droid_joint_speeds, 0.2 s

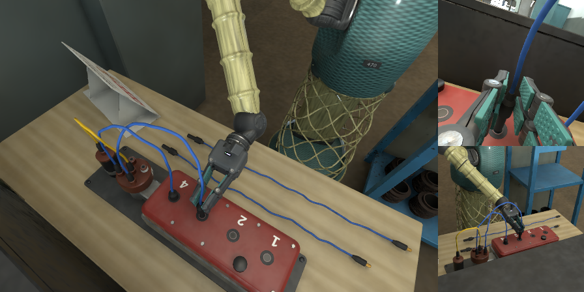R joints 133 39 22 107 6 52 134, 935 -379 1059, 97 -18 -19, -18 -98 0, 19. Torso joints 602. Camera 1123 -275 1566, -55 -20 -81, -35 94 1

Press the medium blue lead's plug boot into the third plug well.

[-0.04, 0.01, 0.01, 0.00, -0.03, 0.02, 0.01, 0.92, 0.000]
